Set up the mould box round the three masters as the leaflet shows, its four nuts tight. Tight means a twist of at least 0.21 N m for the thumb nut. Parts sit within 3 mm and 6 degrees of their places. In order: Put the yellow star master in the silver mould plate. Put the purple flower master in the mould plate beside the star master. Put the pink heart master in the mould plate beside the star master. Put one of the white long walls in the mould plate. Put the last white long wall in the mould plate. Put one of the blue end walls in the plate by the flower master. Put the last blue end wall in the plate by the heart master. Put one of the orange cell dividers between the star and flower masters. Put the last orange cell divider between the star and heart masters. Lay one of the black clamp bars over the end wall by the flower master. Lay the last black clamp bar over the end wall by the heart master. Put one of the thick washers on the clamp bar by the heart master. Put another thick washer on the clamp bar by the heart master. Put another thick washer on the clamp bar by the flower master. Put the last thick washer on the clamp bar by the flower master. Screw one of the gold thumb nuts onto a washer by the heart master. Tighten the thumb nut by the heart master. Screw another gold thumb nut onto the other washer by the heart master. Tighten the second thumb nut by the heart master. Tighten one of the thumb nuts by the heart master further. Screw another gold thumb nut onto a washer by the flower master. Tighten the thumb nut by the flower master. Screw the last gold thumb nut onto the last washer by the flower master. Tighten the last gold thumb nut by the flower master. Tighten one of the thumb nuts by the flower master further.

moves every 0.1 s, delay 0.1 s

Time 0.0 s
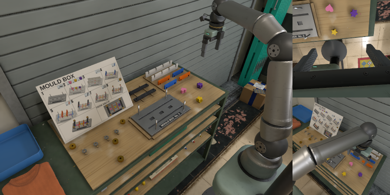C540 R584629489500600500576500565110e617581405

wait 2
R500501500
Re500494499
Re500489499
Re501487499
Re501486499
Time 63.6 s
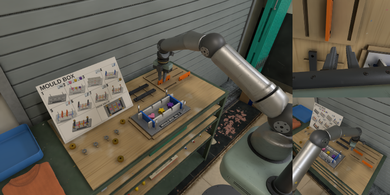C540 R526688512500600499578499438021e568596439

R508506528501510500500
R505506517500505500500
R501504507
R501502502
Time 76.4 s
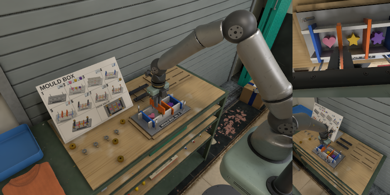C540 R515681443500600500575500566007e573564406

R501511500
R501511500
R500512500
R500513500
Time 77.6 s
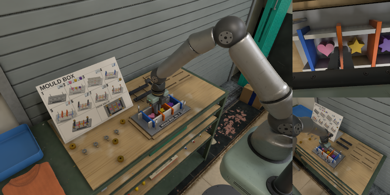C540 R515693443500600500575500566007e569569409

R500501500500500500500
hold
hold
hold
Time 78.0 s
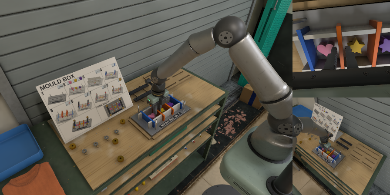C540 R515693443500600500575500566018e568569409

R500490500
R499482502500499500500
R497483510500493500500
R493489520500486500518
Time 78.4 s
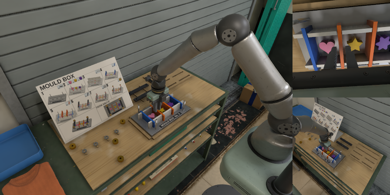C540 R515688443500600501574500567018e570567408

R489494530500476500500
R487498537500467500500
R486502539500463500500
R487503538500461500500
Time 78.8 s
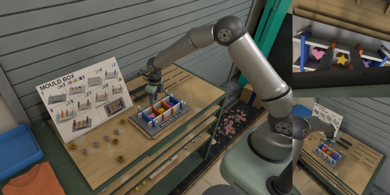C540 R510686458500600500541500591036e571571417

R487505537500461500500e496525527
R487506537500461500500
R486508536500461500500
R487510537500462500500
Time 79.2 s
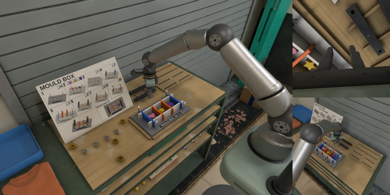C540 R503688476500600500475500597036e569586433

R488513534500466500500
R490515529501471501500
R493515520501481501500
R496513511500490500500
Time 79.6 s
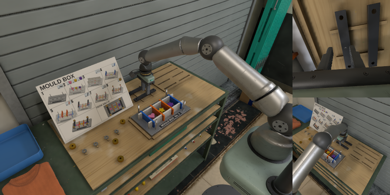C540 R499694488500600500439500579036e568598440

R498508505500496500500
hold
hold
hold
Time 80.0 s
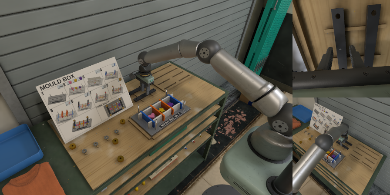C540 R499697490500600500434500575036e567603442

R500507499
R500514499
R500515500
R500512500
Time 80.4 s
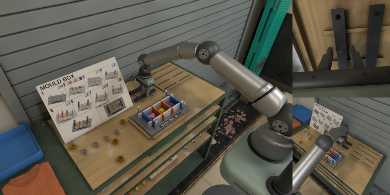C540 R498701490500600500434500575036e566605442

R500507500
hold
hold
R500500500500500500464
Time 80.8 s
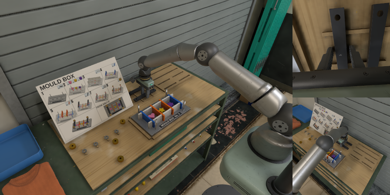C540 R498703490500600500434500575036e566607443

hold
hold
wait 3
R501490500500502500500
R502479499500506500500
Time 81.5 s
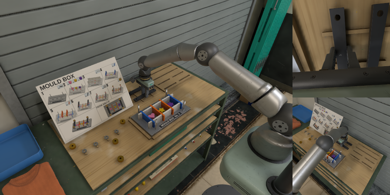C540 R498703490500600500434500575023e566607443

R505465497500516500500
R510456494500526500500
R518453490500532500500
R525458486500534500500
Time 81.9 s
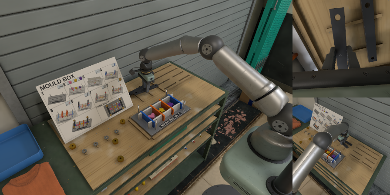C540 R501689489500600500454500589023e569595439

R531466482499535499500
R535474480499536499500
R538482478500536500500
R541488477500536500500
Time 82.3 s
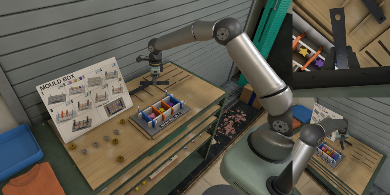C540 R514673481500600500506500600023e578575430

R544497476499536499500
R543505476499534499500
R537513479500529500500
R528518484500522500500
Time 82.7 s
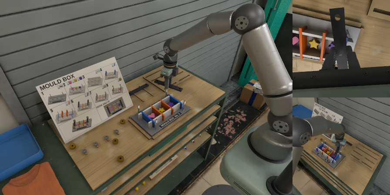C540 R535672469500600500562500579023e588560417

R517519491500514499500
R507515496500507499500
R502508498
hold
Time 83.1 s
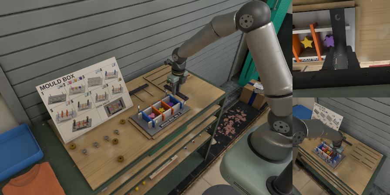C540 R541680466500600500575500566023e587560417

hold
hold
R499503501
R499507501
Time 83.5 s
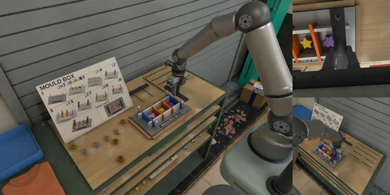C540 R541680466500600500575500566023e587560417

R500509501501500500500
R500510500
R500512500
R500514500
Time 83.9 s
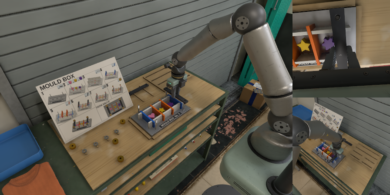C540 R541685466500600501575499566023e585562419

R500513500
R500511500
hold
R500502500
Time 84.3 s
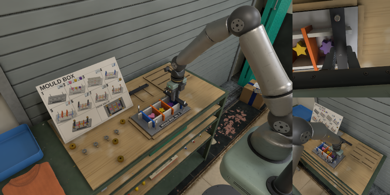C540 R541689466500600501575499566023e583564420

hold
hold
R500501500500500500511
hold
hold
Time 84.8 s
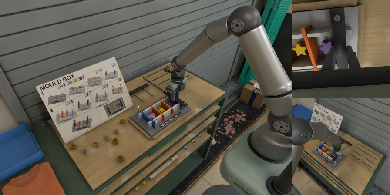C540 R541690466500600501575499566034e583565420

hold
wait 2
R500489500
R498478501500498500500
R489473507500490500500
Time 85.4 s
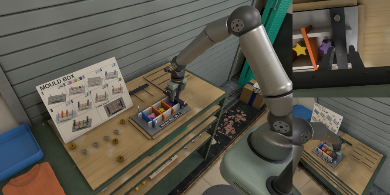C540 R541688466500600501575499566034e584564420

R478475516501480500503
R465486524501471501500
R456497530501465501500
R454506532502463500500
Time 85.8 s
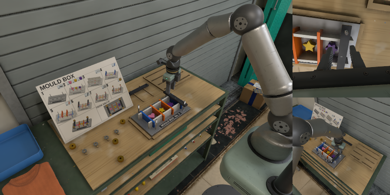C540 R532678472499600502554499584037e584565422

R456510530502462500500
R457513529502462501500
R457517529503462501500
R457520529503462500500
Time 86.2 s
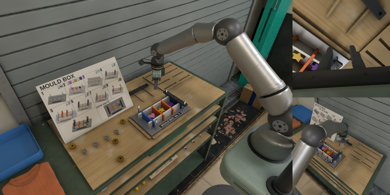C540 R510683488497600504491496600037e574586437

R457521529503463500500
R461522526503469501500
R467521521503476500500
R477518515502484500500
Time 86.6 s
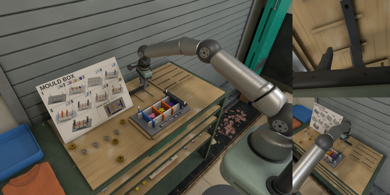C540 R492691500495600505444493582037e563614443

R485514509501491501500
R493506505
hold
R500500500501500500500
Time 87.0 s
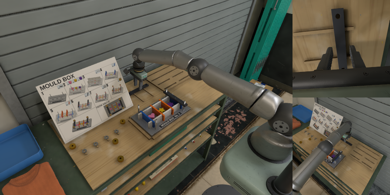C540 R487696503494600506434492575037e560626442

hold
hold
R500507501
R501514501
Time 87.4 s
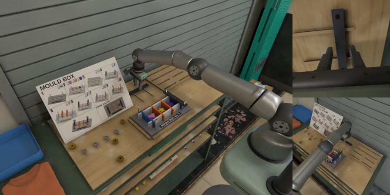C540 R487697503494600507434491575037e560626442

R501516500
R500513500
R500507500
R500503500
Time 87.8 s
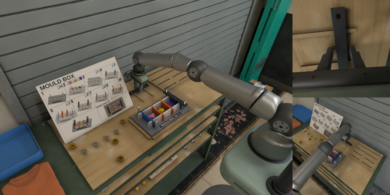C540 R487703503494600507434491575037e559629443

hold
R500500500500500500463
hold
hold
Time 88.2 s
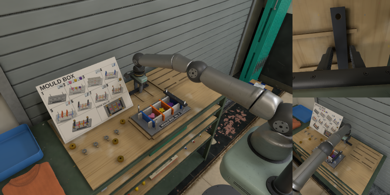C540 R487703503494600507434491575032e559628443

hold
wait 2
R500490499500502500500
R502479498499505500500
R509468491499512500500
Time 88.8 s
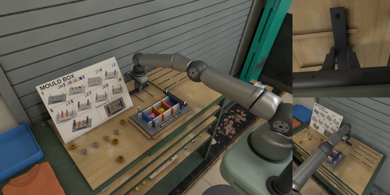C540 R487700503494600507436491576023e560624443

R518463483499518499500
R525461472499524499500
R528466464498528499500
R528472456498531499500
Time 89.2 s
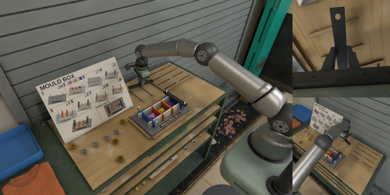C540 R496684494497600507462492592023e568594438

R526477451499533499500
R521482446499533499500
R515486444499534499500
R509490442500534499500
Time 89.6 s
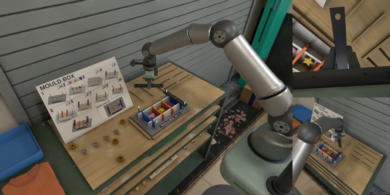C540 R506675472500600507511494599023e573573422

R503494440500532499500
R496499441500530499500
R491504444500529499500
R488510452501524499500
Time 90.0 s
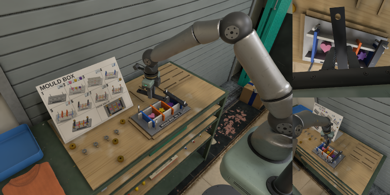C540 R507673449503600506552493585023e572566409

R488513463501518499500
R491514477500511500500
R495513488500505500500
R498508496500502500500
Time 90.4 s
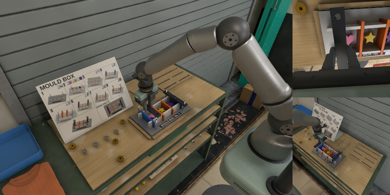C540 R502678432506600506574491567023e567567400

R499503499
hold
hold
R500503500
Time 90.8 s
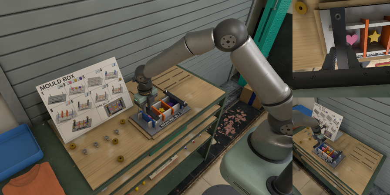C540 R502680431506600506575491566023e565568400

R501506500
R501509500
R500510500
R500512500
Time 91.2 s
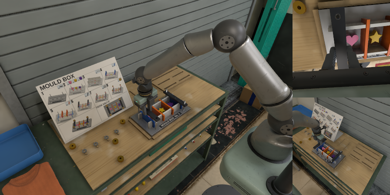C540 R502682431507600506575491566023e564569400

R500513500
R500513500
R500511500
R500506500
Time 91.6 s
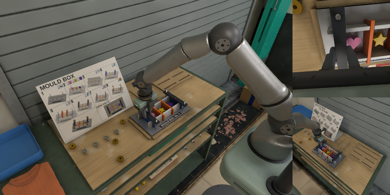C540 R502689431507600506575491566023e562572401

hold
R500500500
hold
R500500500501500501511
hold
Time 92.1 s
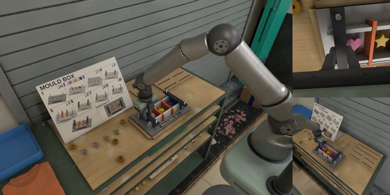C540 R502690431507600506575491566023e562572401

R500500500500500500500
hold
hold
hold
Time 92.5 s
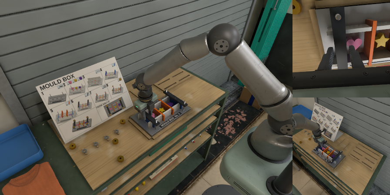C540 R502690431506600506575491566034e562572401

R500491500
R498482499
R488482496
R476489492499499501500
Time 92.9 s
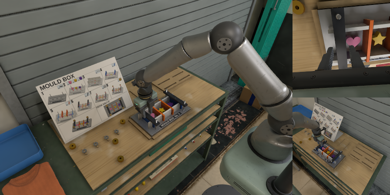C540 R500684431506600506575492566034e563570400

R462501486498498501500
R451510482497497502500
R446519480497497503500
R449522481498497503500
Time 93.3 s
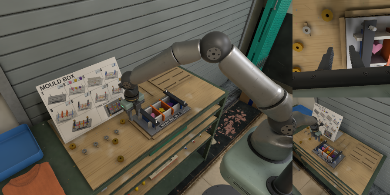C540 R483686424504600503573495568034e556578400

R456523483498497502500
R464522487498498502500
R476518492
R486513495
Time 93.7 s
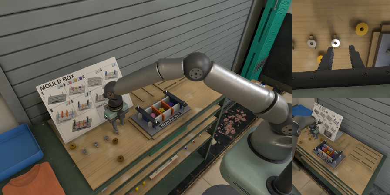C540 R464696418501600500570499571034e543599399

R494507498500500501500
hold
hold
hold
R501504500
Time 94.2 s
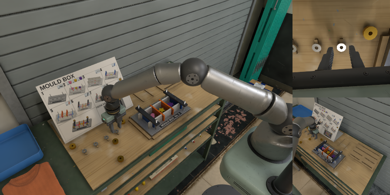C540 R462698417500600500570500571034e542601399

R501509500
R500510501
R500507501
R500503500
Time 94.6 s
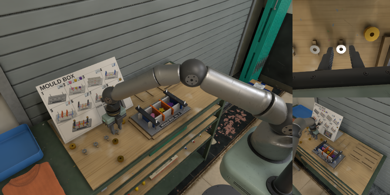C540 R463701417500600500570500571034e542602399

hold
R500500500500500500466
hold
hold
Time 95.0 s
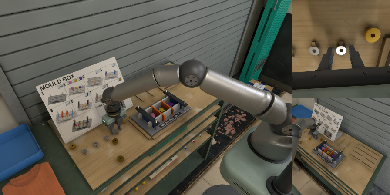C540 R463702417500600500570500571029e541602399

hold
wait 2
R501492501
R504482504
R512472511
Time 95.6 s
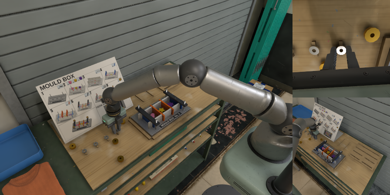C540 R463699417500600500570500571020e543600399

R520468520
R527466527
R532468531
R534472533
